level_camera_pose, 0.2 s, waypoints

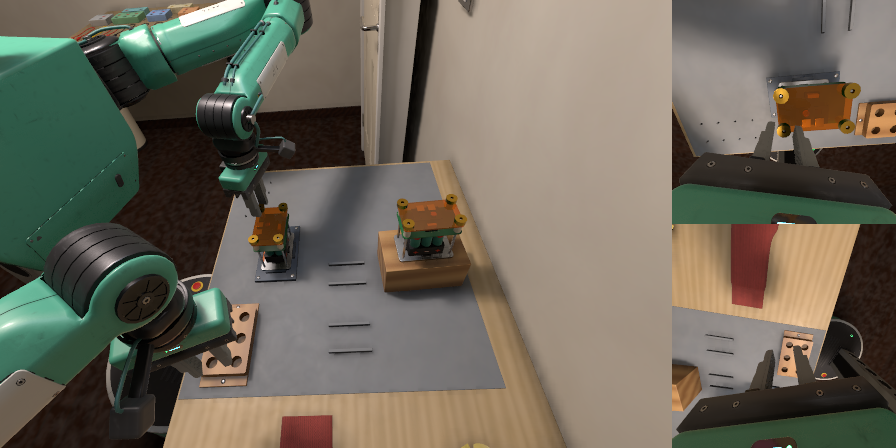R -192 418 138, 1 100 0, -94 1 -35, 28. L -197 474 479, 1 100 0, -24 0 -97, 27. Base. Camera 592, -5 75 66, 100 7 0
R452605285501600500406501465028 L451619370501600500476500403027 B500500500

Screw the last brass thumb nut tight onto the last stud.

L451619370500600500522500402027
